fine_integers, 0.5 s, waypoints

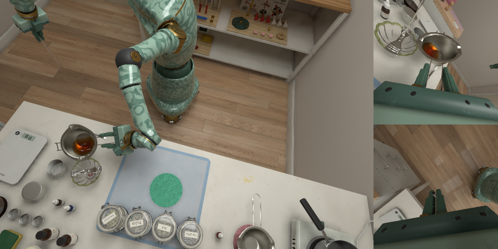R 676 -26 234, 16 -15 -98, -92 -37 -9, 5. L 611 522 145, 71 -55 -43, -28 -78 55, 33. Base. Camera 529 909 913, -29 -34 -89, -86 50 9
67575,-2643,23415,25520,-17389,3393,460,61093,52222,14472,22105,-8,11083,3326,0,0,0

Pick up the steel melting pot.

67553,-2650,23420,25517,-17390,3393,0,61373,53133,14839,20762,1297,10078,2352,-14,-11,-4
